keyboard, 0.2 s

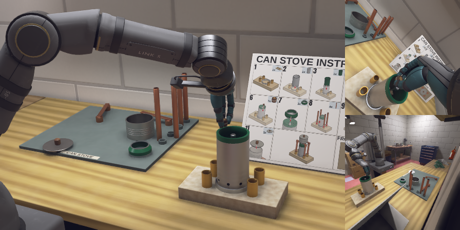R 95 380 931, 3 100 8, 39 -8 92, 9, tips 14 27 104, 18 49 106, 4 48 106. Base. Camera 573, -2 36 93, 100 5 0

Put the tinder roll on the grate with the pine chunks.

> d1 f5 w1 x9 thumb -1 -3 1 index 0 2 0
